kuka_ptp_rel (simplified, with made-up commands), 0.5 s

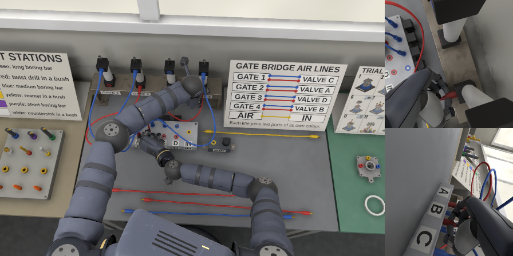R joints 45 10 -88 87 -27 -39 11, 549 139 50, 91 1 -41, 2 100 7, 0, tips 15 39 105, 18 61 107, 7 45 63, -10 43 56, -22 42 51. L joints 83 -2 -100 46 -99 64 -19, 698 -61 119, 42 -63 -66, 7 -70 71, 0, tips 15 -36 106, 18 -58 109, 7 -45 62, -10 -43 55, -22 -42 51. Torso joints 742. Base. Camera 82 -48 1191, 40 2 -92, 5 -100 0

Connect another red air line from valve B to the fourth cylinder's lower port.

R: PTP_REL {A1 0.30, A2 -0.49, A3 0.00, A4 -0.72, A5 0.64, A6 0.24, A7 -0.24}
L: PTP_REL {A1 -1.52, A2 0.38, A3 3.22, A4 -0.19, A5 -2.88, A6 0.76, A7 -0.62}
L: GRIP(0.0)
SET_base({forward -0.2, left 0.0, turn_left 0.05})
